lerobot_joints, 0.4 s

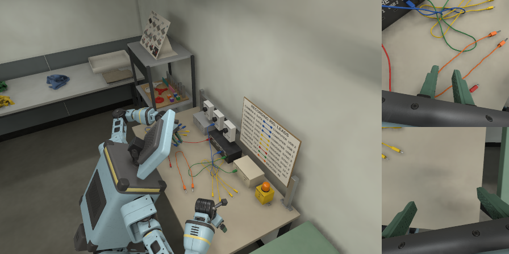R joints 126 92 -68 137 97 -89 31, 385 -372 148, 33 9 -94, 26 -97 0, 110. L joints 138 79 -94 123 110 -58 -19, 474 260 137, 31 -56 -77, -88 -48 0, 26. Torso joints 304. Base. Camera 12 -962 1310, 32 71 -63, 89 -44 -4
{"right_j1.pos": 125.6, "right_j2.pos": 92.0, "right_j3.pos": -68.1, "right_j4.pos": 136.7, "right_j5.pos": 97.3, "right_j6.pos": -89.1, "right_j7.pos": 31.1, "right_grip.pos": 100, "left_j1.pos": 137.9, "left_j2.pos": 78.6, "left_j3.pos": -94.5, "left_j4.pos": 123.5, "left_j5.pos": 109.6, "left_j6.pos": -58.2, "left_j7.pos": -18.7, "left_grip.pos": 23, "t1.pos": 303.7, "forward.pos": 0.0, "left.pos": 0.0, "turn_left.pos": 0.0}

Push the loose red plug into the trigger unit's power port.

{"right_j1.pos": 126.8, "right_j2.pos": 91.9, "right_j3.pos": -69.0, "right_j4.pos": 136.7, "right_j5.pos": 97.3, "right_j6.pos": -89.2, "right_j7.pos": 31.1, "right_grip.pos": 100, "left_j1.pos": 138.1, "left_j2.pos": 77.9, "left_j3.pos": -98.7, "left_j4.pos": 121.4, "left_j5.pos": 120.8, "left_j6.pos": -61.6, "left_j7.pos": -41.4, "left_grip.pos": 23, "t1.pos": 302.9, "forward.pos": 0.1, "left.pos": 0.0, "turn_left.pos": 0.0}
